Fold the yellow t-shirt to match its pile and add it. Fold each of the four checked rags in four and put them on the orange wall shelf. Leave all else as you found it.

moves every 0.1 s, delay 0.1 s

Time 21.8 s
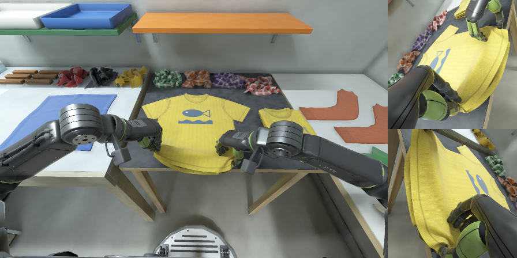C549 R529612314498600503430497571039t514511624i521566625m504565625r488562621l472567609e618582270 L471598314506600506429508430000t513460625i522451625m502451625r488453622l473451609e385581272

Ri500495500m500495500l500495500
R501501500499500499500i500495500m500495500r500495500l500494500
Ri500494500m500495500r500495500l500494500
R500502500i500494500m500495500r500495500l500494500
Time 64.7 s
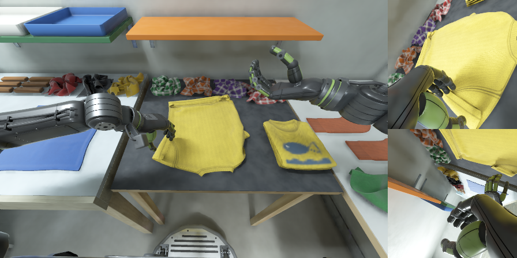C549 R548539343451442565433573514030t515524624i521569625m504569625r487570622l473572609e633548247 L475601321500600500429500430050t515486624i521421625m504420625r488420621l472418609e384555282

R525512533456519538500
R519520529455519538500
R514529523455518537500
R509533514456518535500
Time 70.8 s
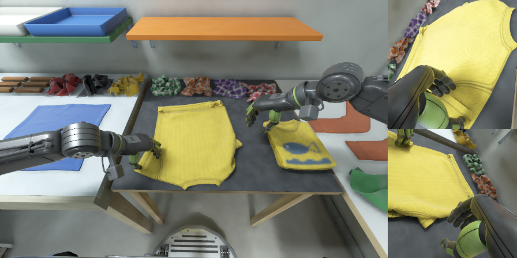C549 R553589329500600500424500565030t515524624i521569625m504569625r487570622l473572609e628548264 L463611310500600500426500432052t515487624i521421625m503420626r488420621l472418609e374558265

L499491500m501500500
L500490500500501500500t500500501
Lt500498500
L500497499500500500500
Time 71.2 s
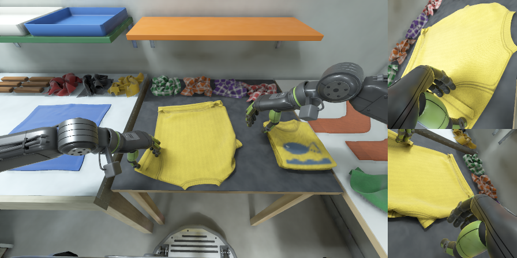C549 R553589329500600500424500565030t515524624i521569625m504569625r487570622l473572609e628548264 L463608310500600500426500433052t515488625i521421625m504420626r488420621l472418609e374557265

L500499499
hold
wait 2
R497499504500503500500t500505500i500491500m500496500r500495500l500495500 L500494500500498500500t499488500i500512500m500512500r500512500l500511500
R494499509500507500500 L500488501500496500500
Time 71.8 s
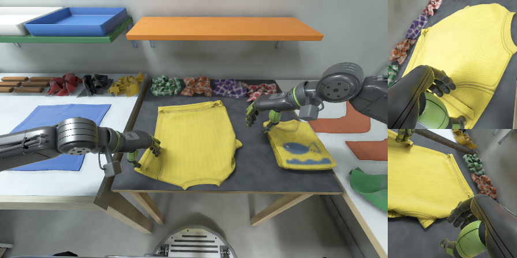C549 R552589330500600500426500567025t515526624i521565625m504567625r487567622l472569609e628547264 L462607310500600500428500431039t515481624i521427626m504426626r487426622l472424610e374556265

R491499515500510500500i500496500m500496500r500495500l500495500 L500484503500494500500t500489500i500512500m500513499r500512500l500511500
R488499519501512500500t500504500i500497500m500496500r500495500l500495500 L500483505501492500500t500490500i500508500r500510500l500511500
R487500520501513500500t500504500m500496500 L501487510501490500500t500492500m500505500r500505500l500505500
R487501520501513501500m500496500 L501491516501488499500t500497500i500505500m500504500r500505500l500505500e506496512
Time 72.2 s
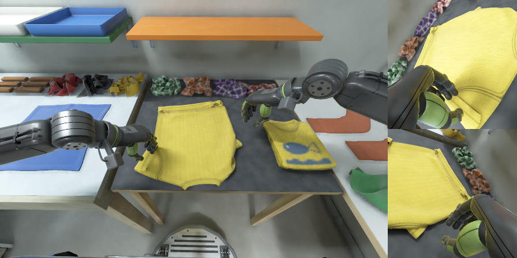C549 R547590339500600500439500579015t515532624i521561625m504562625r487561622l472564609e624547272 L463601314500600501437501422017t515469624i521437625m504436625r488437622l472435609e375555267

R487502519501512501500t500503499i500498500m500499500 L502494523501487499500t500499500i500501500m500501500r500502500e508497516
R487502519502512500500t501510497i500494498m500498499 L502494529501488499500t501494498i500505499m500502499e510500518
R486503518502512500500t500503500i500499500m500499500 L503495533501488500500t500498500i500501500m500502500e513500522
R486504518502512501500t500506499i500497499m500498500 L504496536502488500500t501494499i500504499m500502500
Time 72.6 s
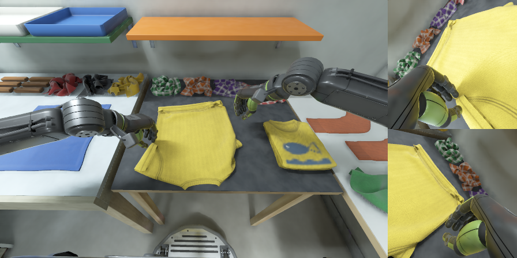C549 R542591346499600502452498588005t516538623i521557624m504560625r487561622l472563609e618546280 L464600325501600502451502413011t516465623i521441625m504439625r488439622l472437609e379554275

R487505519501512501500t500509497i499496498m500497499 L504496537502488499500t501489496i500507498m500503499
R487505519501513500500t499496501i500503500m500501500 L504496537502487499500t500501500i500499500m500501500
R487506519502513500500i500505502 L504497535502487500500m500500501
R487506520502512501500m500502501 L503499533502488500500
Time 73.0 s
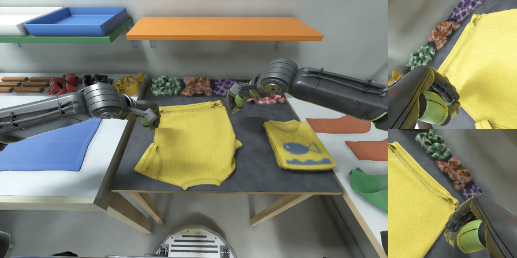C549 R536594355499600504470496595007t515537623i521559625m504560625r487561622l472563609e610547288 L466599341501600504468504405007t516463623i521442625m504440625r488439622l472437609e387555284

R488508521501512501500e479501518 L503501530502488500500t499503501
R488510521501512500500 L504503528502487500500e518501518
R488512521502512499500 L504507527502486500500e518502517
R488516522502511500500 L503509527502486500500
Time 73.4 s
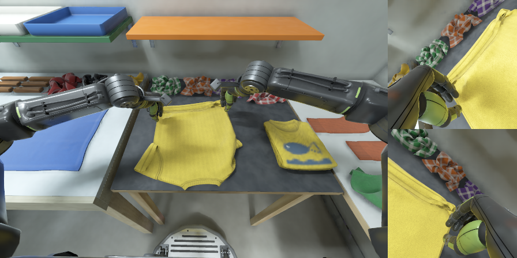C549 R530599366500600506489494599012t515534624i521560626m504560625r487561622l472563609e601548296 L467601356501600507489507401011t515466624i521440625m504440626r488439622l472437609e394556292

R488518523501511500500 L503512526502486500500
R488519522501512500500 L503514524502487500500
R490516518502510500500 L503512519501489500500
R494511512501507500500 L502508513501492500500
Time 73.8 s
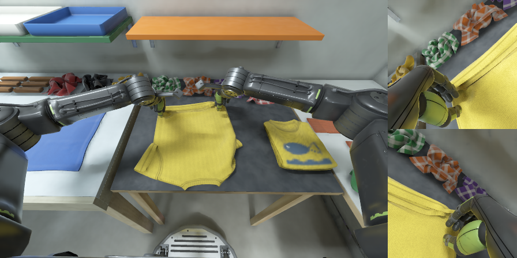C549 R526607375500600508505492600012t515534624i521560626m504560625r487561622l472563609e590553302 L468606366500600507507507401011t515466624i521440625m504440626r488439622l472437609e403559298

R497505505 L501503506
R499500501501501500500
L500499499
hold
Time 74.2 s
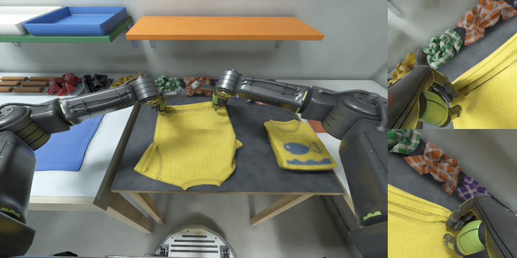C549 R525607376500600508507492599012t515534624i521560626m504560625r487561622l472563609e587554303 L468607367499600508509508401011t515466624i521440625m504440626r488439622l472437609e404560299

hold
hold
R501502499 L501501498
R501504499 L501504497
R501506499 L501506496
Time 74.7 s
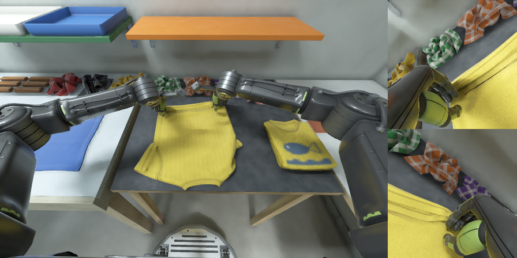C549 R525609376500600508507492599012t515534624i521560626m504560625r487561622l472563609e587555303 L468608366499600508509508401011t515466624i521440625m504440626r488439622l472437609e404561299

R501507500 L501507496
R500507499 L501506496
R500506499 L501506497
R500504499 L500504499
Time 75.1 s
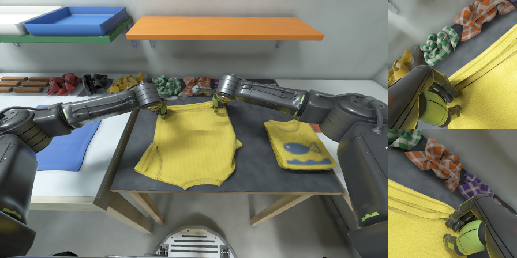C549 R525612376500600508506492599011t515534624i521560626m504560625r487561622l472563609e587556303 L469611365500600508509508401011t515466624i521440625m504440626r488439622l472437609e404563298

R500503499 L500503499
R500504500 L500503499
L500503500
R501504499t501498501 Lt501502501
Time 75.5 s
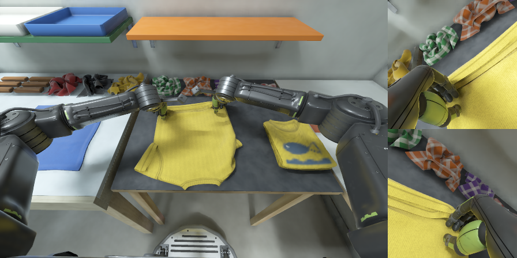C549 R525612377500600508506492599011t514534624i521560626m504560625r487561622l472563609e587557304 L469612366500600509509509401010t514466624i521440625m504440626r488439622l472437609e404563299

R501504499 L500503500500499501500
hold
L500504499500500500500t501502501
hold
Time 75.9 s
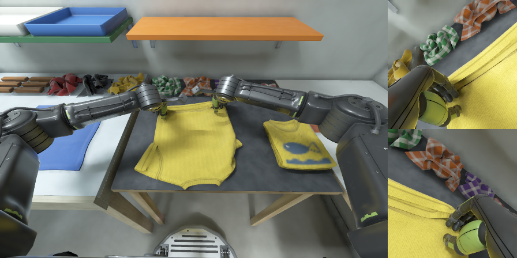C549 R525612377500600508506492599011t515534624i521560626m504560625r487561622l472563609e587557304 L469612366499600509509509401011t514466624i521440625m504440626r488439622l472437609e405563299

Rt501498501
Rt502492500i500505499m500506500r500505500l500505500 L500504500t502509501i500494500m500494500r500494500l500494500
R500504501499500500500t502477500i500517500m500517500r500513500l500516500 L500504501499500500500t502523500i500482500m500484499r500487500l501486500
R500504502498500500500t502461498i500524500m500524500r500526500l500527499 L500504502498500500500t502539498i500472500m500471499r500473500l499474499
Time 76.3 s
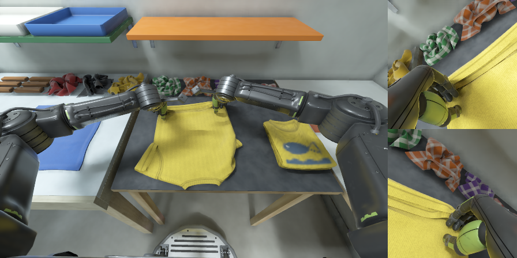C549 R525612378500600508506492600030t516526624i521571626m504571625r487570622l472574610e587557304 L469612367500600508509508401030t515474624i521428625m504429625r487430622l472427610e405563299

R500504501t502446495i500535500m500528501r500536500l500531495 L500504501t503554494i500466500m500466500r500464500l500472496
R501505500498500500500t502449490i500528499m500529500r500532500l500522494 L500505500t503552490i500471499m500475501r500474502l499475493e501498501
R501505501t503462487m500523499l500513494 L500505501499500500500t505537488m500482500r500482499l501485494
R501502502t501481490i500508498m500516499r500507499l500506497 L500502502499500500500t502518491r500492499l500492496
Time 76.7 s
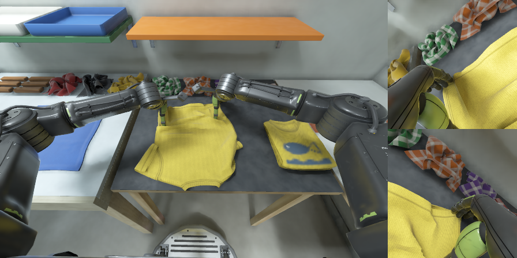C549 R525613378500600505506495600096t518473617i521603625m504601626r487605622l472601604e586557304 L469612367500600506509506401096t519525618i521395624m504400626r487398623l471398604e405562299

R501502502t498504502i500503499m500510499 L500501502t500508495m500491499
R501501502499500500500t496515507m500506499e496497502 L500500502499500500500t496493503
R500500502t497516507 L500500502t496485507m500496499
R500500503499500500500t498513505m500501500 L500500503499500500500t497483508
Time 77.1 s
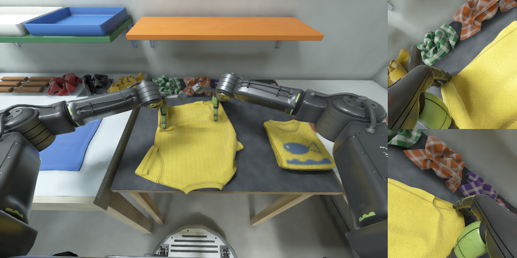C549 R525613379500600504506496600096t515481620i521606624m504611624r487606622l472604602e585556304 L469613369500600505509505401096t516522619i521394624m504392625r487393622l472395602e406562300

R501500503499500500500t499510504 L499500503t498487505
R501501503t500510503m500499500 L499501503t498488504
R501501503t500509503m500498501 L499501503t498489503m500502500
R501501503500500500500t500509503m500497501 L499501503500500500500t499490503m500502501
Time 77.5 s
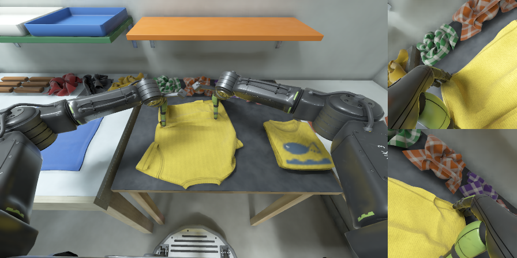C549 R525613381500600503506497600096t515486622i521606624m504610625r487606622l472604602e583556305 L469612370500600504509504400096t515515622i521394624m504391624r487393622l472395602e407562301

R501501503t500508503 L499502503t499491503m500502501
R501502503m500498500 L499502503
R501502503500500500500m500498500 L499502503t500493502m500501500
R501502503 L499502503
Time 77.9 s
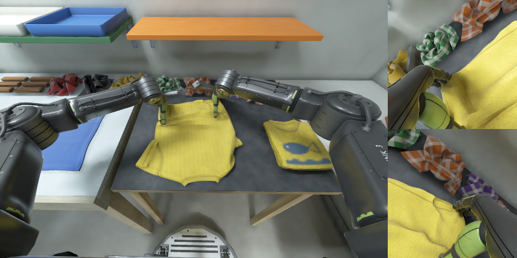C549 R526613382500600503506497600096t516489623i521606624m504606625r487606622l472604602e582556305 L468612371500600503509503400096t515512623i521394624m504393625r487393622l472395602e408562301

R501502503t499505501 L499502503t500493502
R501502503t499504501 L499502503500500501500
R501503503 L499502503
R500503502500500500500t499503501 L499502503t500495501
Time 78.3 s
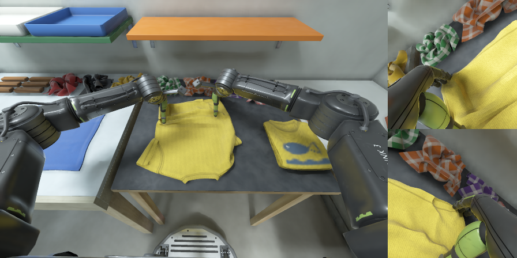C549 R526613384500600503506497600096t515489623i521606624m504606625r487606622l472604602e582556306 L468612373500600502509502400096t515510624i521394624m504394625r487393622l472395602e408561302

R501502502t499503501m499500501 L499502503
R501502503 L499502503t500496501
R501503503 L500502503t500497501
R501503502 L500502503m499500500
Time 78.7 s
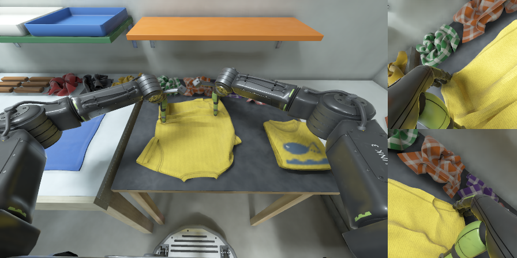C549 R526613385500600503506497600096t515489623i521606624m503606626r487606622l472604602e581556306 L468612374500600502509502400096t515511623i521394624m504394625r487393622l472395602e409561302

R501503502499500500500t499502500 L499502503
R501503503m501500500 L499502503t500496501
R501503503 L499502503
R501503502m501501500 L500502503
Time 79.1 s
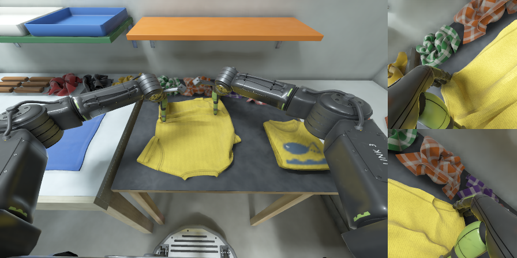C549 R526613386500600503506497600096t515489623i521606624m504606625r487607622l472604602e579557306 L468612376500600502509502400096t515512623i521394624m503394625r487393622l472395602e410561302

R501503502t500501501 L500502503
R501503502 L499502503500500500500m501500500
R501503503 L499502503
R501503502 L499502503m501499500
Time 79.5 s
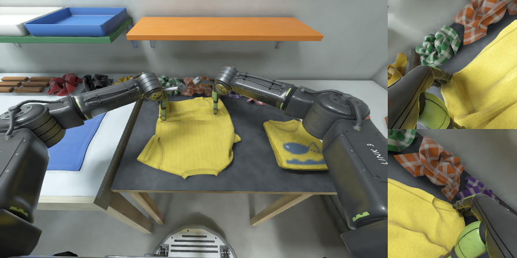C549 R526613388500600503506497600096t515488623i521606624m504606625r487606622l472604602e578557307 L468612377500600502509502400096t516511623i521394624m504394625r487393622l472395602e411561303

R501503501 Lt499496501
Lt499495501
Rt499503500
Lm500500501
hold
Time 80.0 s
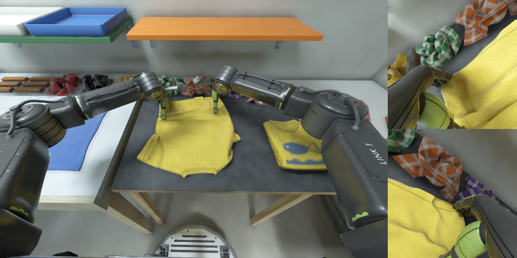C549 R526613388500600503506497600096t516488623i521606624m504607625r487606622l472604602e578557307 L468612377500600502509502400096t515510623i521394624m504393625r487393622l472395602e411562303

hold
Rt499503501 Lt499498500
hold
Rt499503501
Rt499504501m499500500
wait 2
Lm500500499
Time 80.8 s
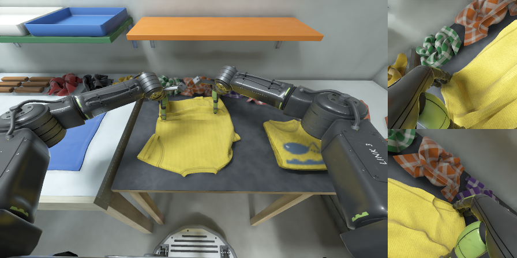C549 R526613388500600503506497600096t515490623i521606624m504607625r487606622l472604602e578557307 L468612377500600502509502400096t515509623i521394624m504393625r487393622l472395602e411562303

Rt499502500
hold
Lm499500500
R501502499t499509503i500494501m500494500r500495500l500497502 Lt499492502i500507501m500506500r500505500l500503502
R501499499t499518502i500484501m500487500r500488500l500491505 L499499499t500483502i500516502m500513501r500512500l501509505
R501495499499499500500t500517501i500485501r500488500 L499495499i500515501m500514501
R501490498500498500500t500511500i500488500m500487500r500488500l501491504 L499490499501502500500t500488500i500512500m500513500r500511500l501509504
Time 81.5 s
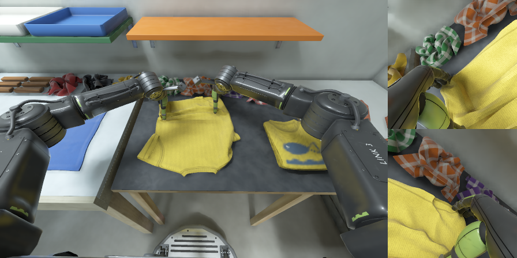C549 R526612388500600502506498600082t515499625i521594625m504598625r487598622l472598606e578556306 L468612377500600502509502400082t516501625i521405626m504402625r487402622l472401605e411561302

R501484497500498500500t500506499m500489500r500489500l501491503 L499485498i500504500m500507500r500507500l500508503
R501481496500497500500i500495500m500495500r500495500 L500482496500503500500t500488499i500507500m500505500r500510500l500509502
R500482494500496500500m500495500r500496500l500495501 L500483495500504500500t501473496i500515499m500509499r500509500l500508501
R501483494500495500500t500512499i500494500m500498500r500494500l500495500 L499483495500506500500t502467494i500519498m500511499r500507500l500506500
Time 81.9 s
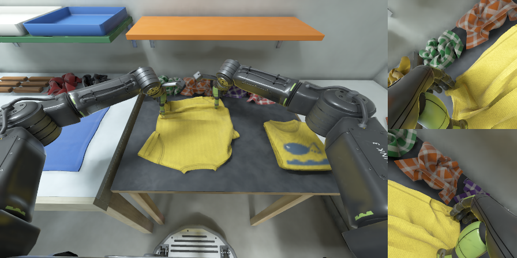C549 R526606386500600502502498600062t515509624i521585625m504587625r487587622l473587609e581553305 L468605376500600502505502400050t516482624i521419625m504414625r487415622l473414609e409559301

R502483493500493500500t501523498i500489500m500494500e508491498 L498484495499507500500t499509500i500497500m500502500r500500499l500499500
R503484491499493500500t500498500i500501500m500499500r501500500l500501500e510491497 L496485494499507500500m500497501r500498500
R502490493499495500500r500503500e506496498 L498490494
Re502500499 Lr500499500
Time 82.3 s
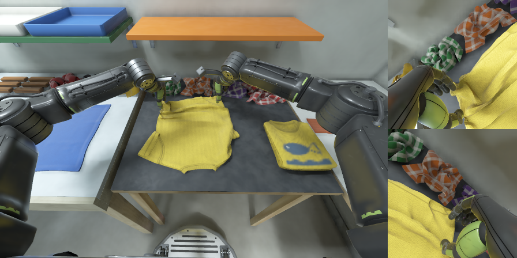C549 R527600384500600501493499600048t516519624i521580625m504583625r488583622l473585609e585550304 L466600374500600501496501400054t515486624i521417626m504417625r487416622l472413609e405556300

R500499499 L500498499
hold
R500499499t500494500i500506500m500507500r500506500l500503499 L501498498500501500500t500506501i500494500m500494500r500494500l501498500
R499498498500499500500t500485500i500513500m500515500r500514500l500511496 L502497494500503500500t500515501i500485500m500485500r500485500l500490497
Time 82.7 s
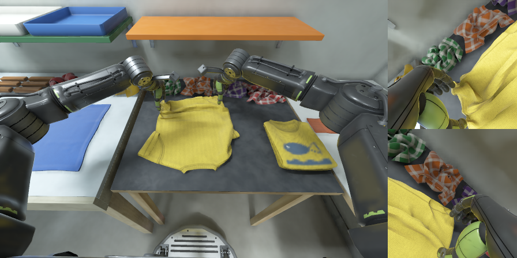C549 R527600384500600500492500600062t515508624i521586625m504585625r487586622l473587609e585550304 L466600373500600501495501400062t515492624i521414626m504415626r487414622l473412609e405556300

R498497498500497500500i500512500 L504495490500506500500i500487500
R497497499500495500500i500509500r500509500 L506493484500510500500i500492499l499491496
R496497499500494500500 L508492480500513500500
R495497499500494500500 L510492479500514500500i500499500
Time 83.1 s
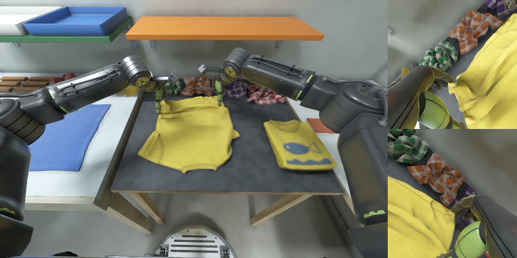C549 R526599383501600500487500599089t515495624i521599625m504599625r487599622l473597606e584550304 L468598369500600501484501401089t514505625i521402625m504401626r487400622l472402606e402555298

R495496499500494501500 L512493479499514500500l500499500
R496497499500494501500 L512494478499514500500l501501501
R496497499500494500500 L513495477500515500500l501500500
R495498498500493500500 L514496477500515500500
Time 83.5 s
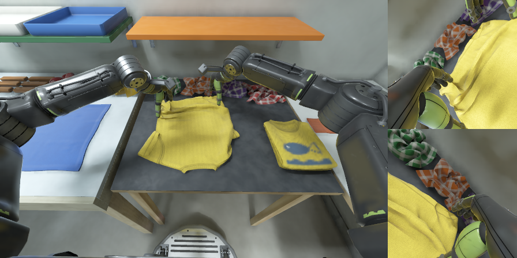C549 R523598383500600500477500597090t515494624i521600626m504599625r487600622l473597606e584550304 L474595358500600501461501408089t514505625i521401625m504401625r487400622l473401605e399555296

R495497498500493500500 L515497477499514500500l500499500
R495498499500494500500 L515498477499514500500e497498498
R495498499501494501500 L516498476500514500500
R495499499501493501500 L517499476500514500500
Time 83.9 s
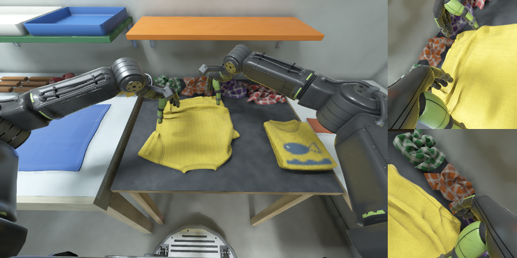C549 R521598383500600500467500594090t515494624i521600626m504599625r487600622l473597606e583551305 L480595349500600501442500418089t514505625i521401625m504401625r487400622l473401605e398555295

R495499499500493500500 L518501475499514500500
R494499499500493500500 L520501474499514500500
R494499498500492500500 L521502474500513499500
R494499498500492500500 L523503474500513499500
